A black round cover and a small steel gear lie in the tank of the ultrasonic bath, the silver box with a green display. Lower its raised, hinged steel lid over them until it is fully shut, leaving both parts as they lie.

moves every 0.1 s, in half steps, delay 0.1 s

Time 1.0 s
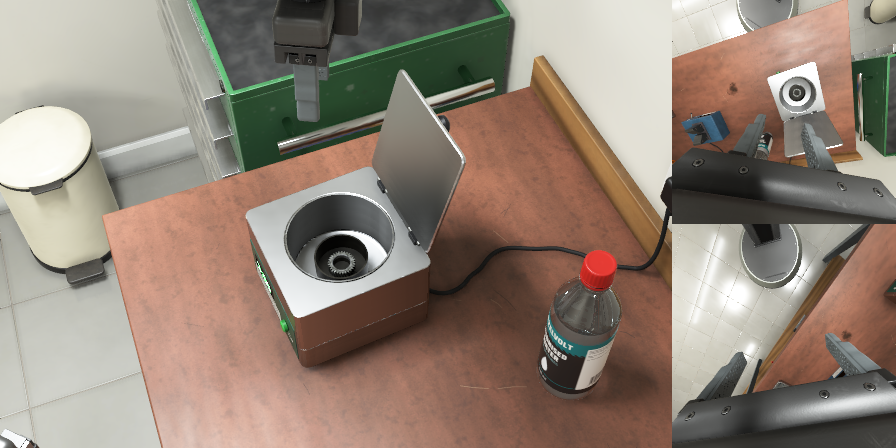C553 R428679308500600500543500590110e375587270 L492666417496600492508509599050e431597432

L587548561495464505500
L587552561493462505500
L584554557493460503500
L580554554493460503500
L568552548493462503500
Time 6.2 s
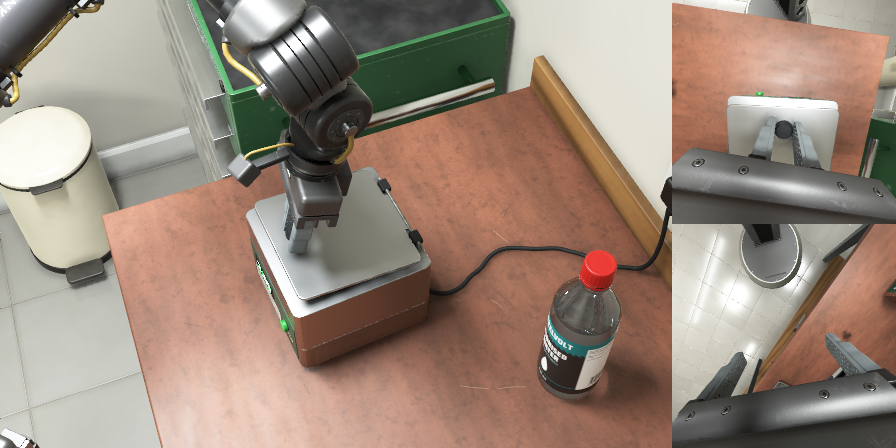C553 R428679308500600500543500590110e375587270 L477727416476597493477501597024e447632453

L497514496
L500508498
L500504498
hold
hold
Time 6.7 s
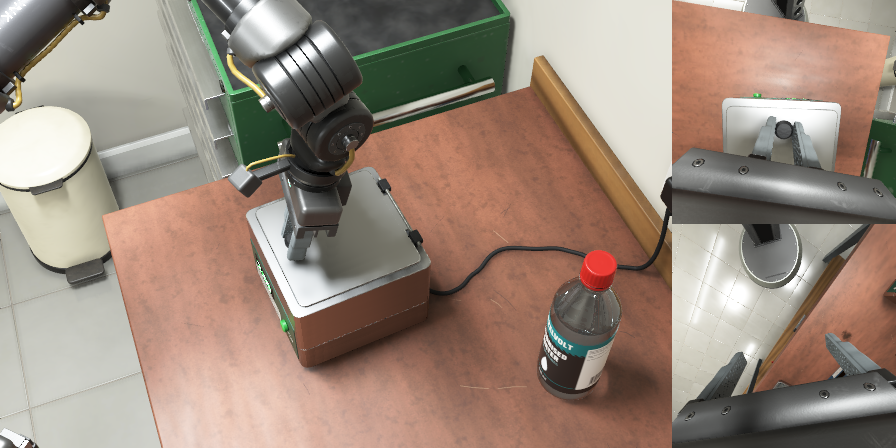C553 R428679308500600500543500590110e375588270 L477729416475597494477500597023e448634452

L500504498500498500527
hold
hold
hold
L500500500500500500500
hold
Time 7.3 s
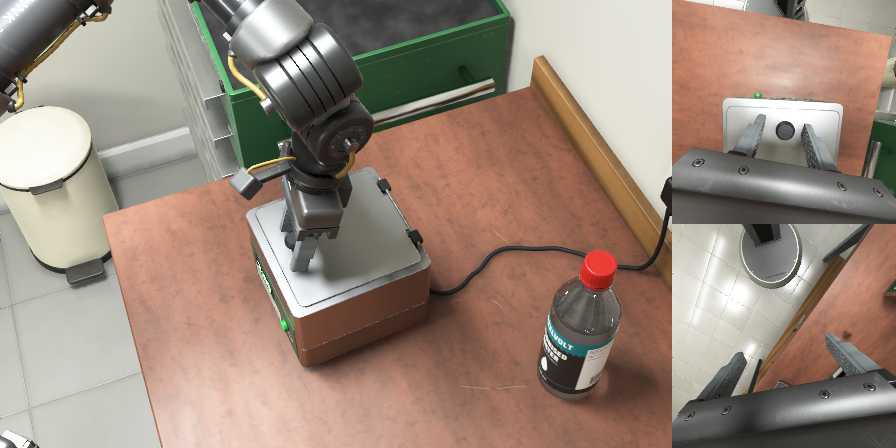C553 R428679308500600500543500590110e375588270 L477730416475597494476500597050e448634452

L500492500
L506470501
L515442503
L524414506
L527396505e485426462
L527394505e485422454
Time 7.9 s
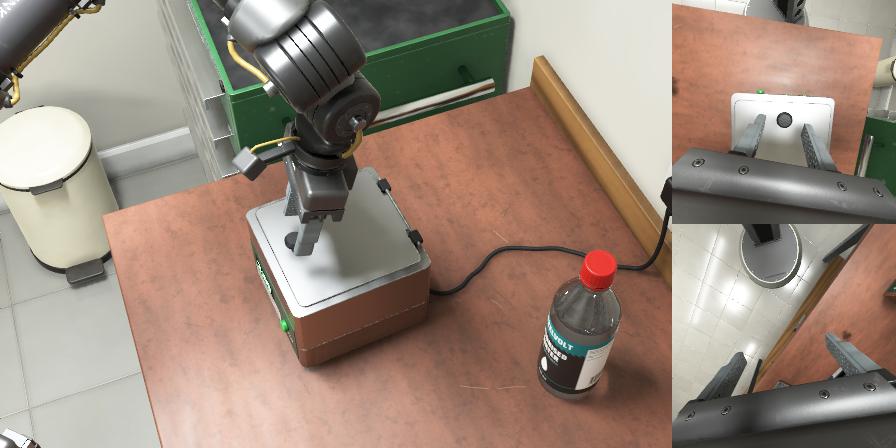C553 R429679308500600500543500590110e375588270 L480718417475597494476500597050e446625449

L523406504
L513444502
L506478501
hold
hold
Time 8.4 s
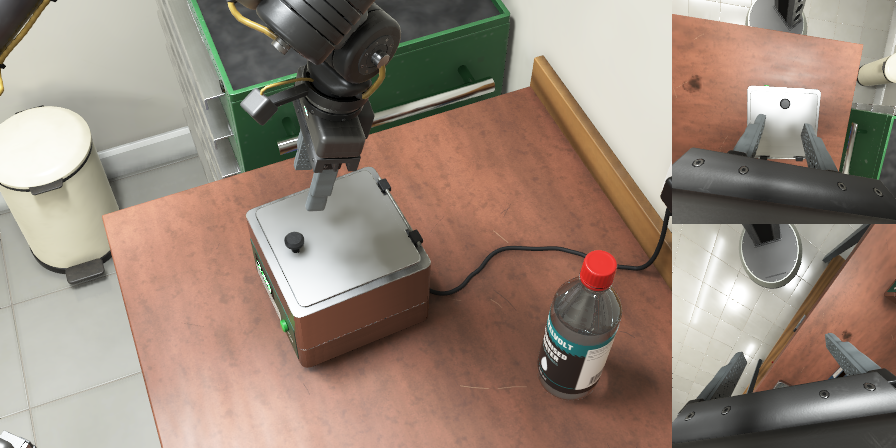C553 R428679308500600500543500590110e375588270 L484703417475597494476500597050e444616443

hold
hold
hold
hold
hold
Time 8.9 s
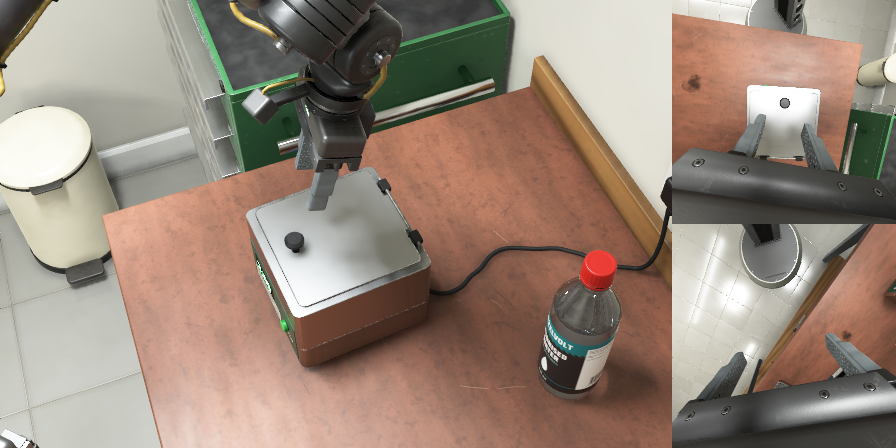C553 R428679308500600500543500590110e375588270 L484703418475597494476500597050e444616443

hold
hold
hold
hold
hold
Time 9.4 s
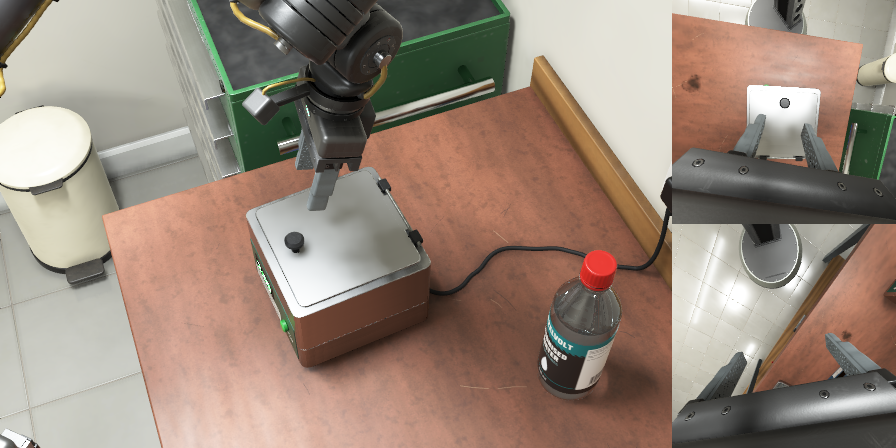C553 R428679308500600500543500590110e375588270 L484703418475597494476500597050e444616443

hold
hold
hold
hold
hold
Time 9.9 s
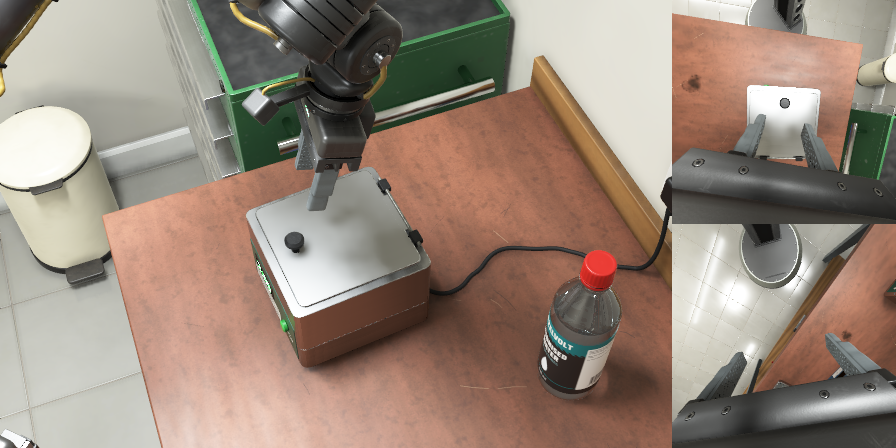C553 R428679308500600500543500590110e375588270 L484703418475597494476500597050e444616443

done
